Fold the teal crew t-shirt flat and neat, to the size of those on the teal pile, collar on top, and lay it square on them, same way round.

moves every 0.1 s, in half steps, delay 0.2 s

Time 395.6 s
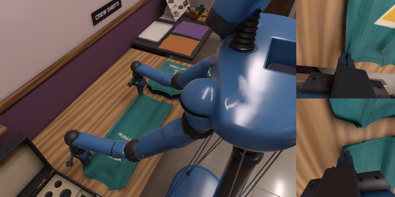C545 R483781541508600496588491454005e543716496 L411781403507600496588491454007e483716383

R492508504498500498500 L494508502498500498500
R494508504 L494508504498500498500
R494508504500500498500 L494508504
R496508502 L494506502500500498500
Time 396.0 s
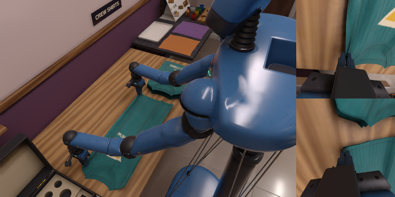C545 R481784542510599495588489454005e539712499 L410784404509599495588489454007e479712384

R496502502
L500500500
hold
hold
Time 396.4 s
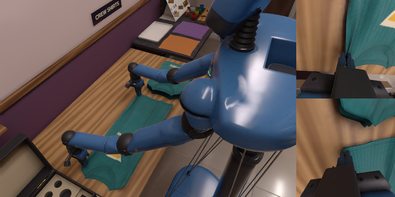C545 R479785542511599495588488454005e537709500 L408785405511599494588488454007e476708385

R500500502 L498500500
R496502502 L494502502
R494502504 L492502504500500502500
R492502504500500502500 L494502504
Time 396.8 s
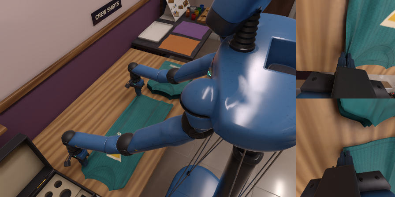C545 R479785542510599495588488454005e537709500 L408785405511599495588488454007e476708385

R494502504 L494502502
R496500502502500502500 L496500502502500502500
hold
R500500500
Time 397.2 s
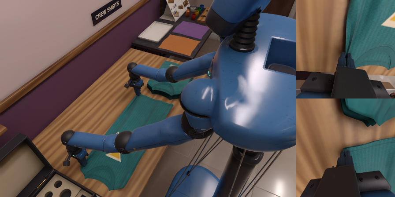C545 R478786543510599495588489454005e535707501 L407786406510599495588489454007e474706386

hold
hold
hold
R500498500500500500517 L500500500500500500515
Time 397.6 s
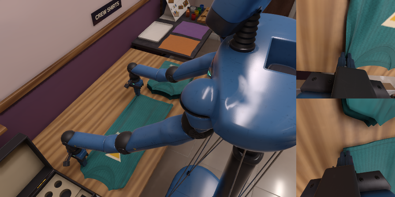C545 R477786543509599495588490454005e535707501 L407786406509599496588490454007e475706386

hold
hold
R502500500
hold
hold
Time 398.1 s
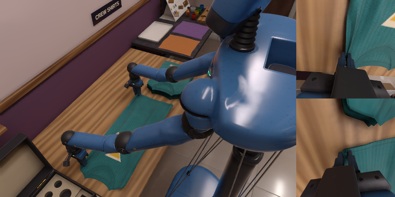C545 R477786543509599495588490454022e535707501 L406786406509599496588490454011e475706386

R500500500 L500498500
R496500502 L496498502500500502500
R492498504502500504500 L492498502
R490496504502500506500 L492498504502500504500
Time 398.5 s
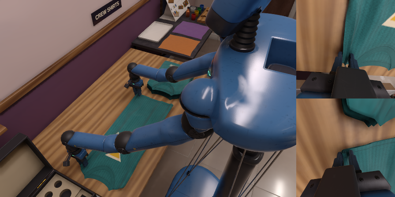C545 R477786543509599495588490454022e535707501 L406786406509600495588490454022e475706386

R492496504502500506500 L492498504504500506500
R490492506504500506500 L492496504504500506500
R492492504504500506500 L490488504502500506500
R492488502 L492486504502500506500
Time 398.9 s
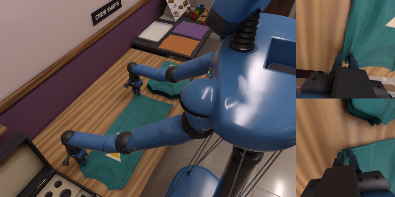C545 R475786544505600497589494454022e535707501 L404786407505600497589494454022e475706386

R496484502502500504500 L496484504502500504500
R496478502 L498480502502500504500
R500476500502500504500 L500474500
R500472500 L502472500502500502500
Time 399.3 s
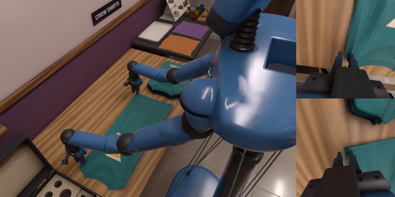C545 R474783545502600499589498454022e537709500 L403782408502600499589498454022e476708385

R502472500 L500472500
R500470500500500502500 L500472500
R502472498 L502472498
R504474498 L502474498500500502500
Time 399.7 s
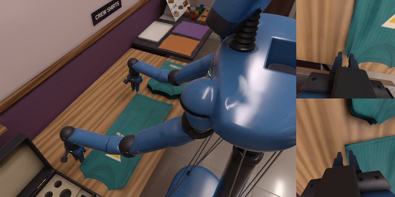C545 R474776545500600500589500454022e538711499 L403776408500600500589500454022e479711385

R504474498 L504474498
R504472498502500502500 L506474498502500502500
R504474498 L504474498
R506476496 L506474498
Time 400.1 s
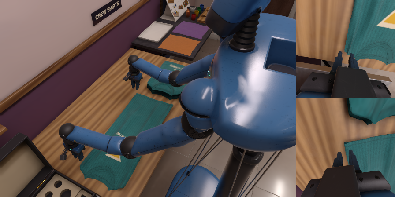C545 R474770545499600500589501454022e540713498 L403770408499600500589501454022e480713384

R506476496 L506476498
R506478498500500502500 L506478496
R506480498 L506480496500500502500
R506480498 L506482498
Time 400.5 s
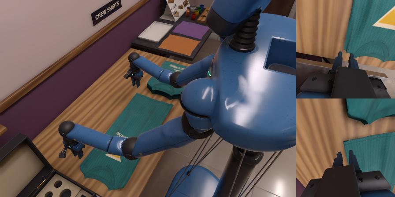C545 R475765544498600501589502454022e541714497 L404765407498600501589502454022e482714383

R506482496 L506482498
R506484496 L504484498
R504488498 L504488498
R502494500 L502492498502500500500
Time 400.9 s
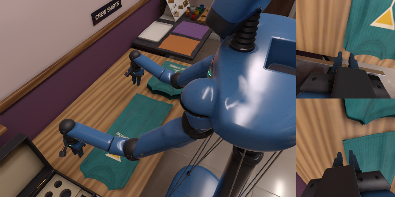C545 R477761544497600501589503454022e542715497 L406761407497600501589503454022e483715383

R502498500
L502500500500500500500
L502500500
R500500498500500500540 L502500500500498500540
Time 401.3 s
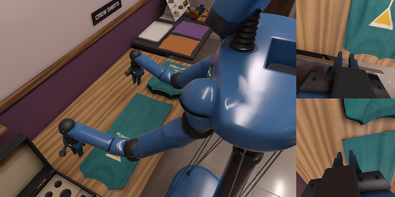C545 R477760544497600501589503454022e542716497 L406760406497600502589504454022e483715383

R498500494500496500540 L510500504500494500540
R496500490500492500540 L520502508500490500540
R496500488500492500540 L528504512500486500540
R496500486500492500540 L530504514500484500530
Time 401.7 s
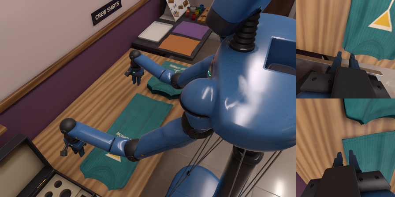C545 R477760543497600501590503456022e542716496 L408760407497600502590503457033e484716383

R494502486500490500532 L532506516500484500500
R492502484500488500500 L534506516500482498500
R492502482500486500500 L538506516500480498500
R492500482500486500500 L540506518500480500500
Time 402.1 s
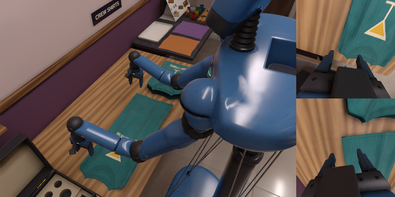C545 R475760540497600501593503462071e542716495 L414761410497600501595504468070e489720383

R492500482500486500500 L544508520500478500500
R492502480500486500500 L546508520500476498500
R492502478500486500500 L546508520500476498500
R492502478500484500500 L546508522500476500500
